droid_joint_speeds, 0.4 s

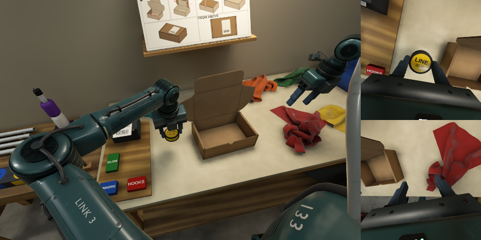R joints 114 61 -107 98 108 -80 32, 486 -291 179, 13 21 -97, 6 -98 -21, 70. L joints 105 41 -106 97 93 -79 58, 513 193 119, 15 1 -99, 6 -100 0, 57. Torso joints 323. Base. Camera 83 212 600, 71 -9 -70, -20 -98 -7

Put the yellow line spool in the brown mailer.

[0.00, 0.00, 0.00, 0.00, 0.00, 0.00, 0.00, 0.36, -0.04, -0.74, 0.03, -0.38, 0.09, 0.02, 0.35, 0.52, -0.001, 0.000, 0.000, 0.000]
